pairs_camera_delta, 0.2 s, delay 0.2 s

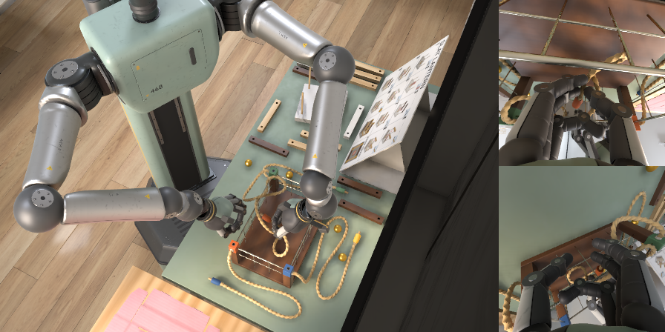R -30 150 1512, 53 22 82, 40 -92 -1, 27, tips 0 -23 145, 23 24 147, 0 21 147, -23 -21 97. L 80 163 1496, -41 31 86, -39 79 -47, 4, tips 0 12 146, 23 -1 142, 0 -9 146, -23 22 98. Base. Camera 1442, -6 -52 -85

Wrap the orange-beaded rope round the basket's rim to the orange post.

R: position x=+15 y=-28 z=+9 rotation rx=-8.6 ry=-3.4 rz=+2.5 grip=+1 thumb thumb_x=+0 thumb_y=+0 thumb_z=+0 index index_x=+0 index_y=+0 index_z=+0 middle middle_x=+0 middle_y=+0 middle_z=+0 ring ring_x=+0 ring_y=+0 ring_z=+0 | L: position x=-20 y=-7 z=+5 rotation rx=+0.2 ry=-2.6 rz=-3.1 grip=-4 thumb thumb_x=+0 thumb_y=-3 thumb_z=-1 index index_x=+0 index_y=+0 index_z=+0 middle middle_x=+0 middle_y=+5 middle_z=-2 ring ring_x=+0 ring_y=+0 ring_z=+1 | base forward=+0 left=+0 turn_left=+0.0
